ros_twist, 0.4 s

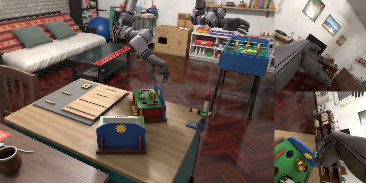R 454 -283 965, 49 -7 -87, 15 99 1, 30, tips 15 25 124, 22 69 125, 5 70 125, -11 40 66, -27 38 60. L 432 186 1213, 83 -52 -18, -55 -81 -21, 96, tips 15 12 123, 26 -105 124, 5 -106 125, -16 -106 122, -40 -102 103. Base. Camera 1382 -787 1443, -82 33 -46, 37 93 2

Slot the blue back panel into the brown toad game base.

right_twist: {linear: {x: -0.146, y: 0.021, z: 0.078}, angular: {x: 0.00, y: 0.00, z: 0.00}}
right_gripper: {position: 0.044}
right_thumb: {thumb_x: 0.000, thumb_y: -0.006, thumb_z: 0.000}
right_index: {index_x: 0.000, index_y: 0.006, index_z: 0.000}
right_middle: {middle_x: 0.000, middle_y: 0.007, middle_z: 0.000}
right_ring: {ring_x: 0.000, ring_y: 0.000, ring_z: 0.000}
right_little: {little_x: 0.000, little_y: 0.000, little_z: 0.000}
left_twist: {linear: {x: 0.000, y: 0.000, z: 0.000}, angular: {x: 0.00, y: 0.00, z: 0.00}}
left_gripper: {position: 0.096}
left_thumb: {thumb_x: 0.000, thumb_y: 0.000, thumb_z: 0.000}
left_index: {index_x: 0.000, index_y: 0.000, index_z: 0.000}
left_middle: {middle_x: 0.000, middle_y: 0.000, middle_z: 0.000}
left_ring: {ring_x: 0.000, ring_y: 0.000, ring_z: 0.000}
left_little: {little_x: 0.000, little_y: 0.000, little_z: 0.000}
cmd_vel: {linear: {x: 0.000, y: 0.000}, angular: {z: 0.000}}
